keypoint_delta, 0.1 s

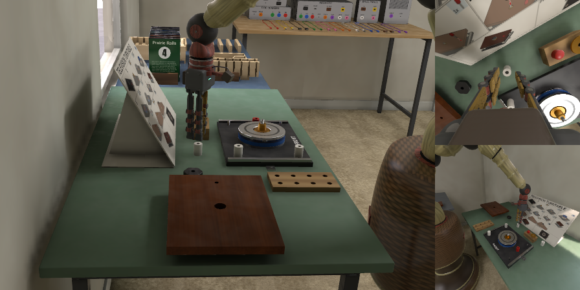R -31 502 1314, -1 100 0, 38 0 93, 38. Base. Camera 577, 2 38 92, 100 -4 0

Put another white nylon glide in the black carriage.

R500508499 B500500500
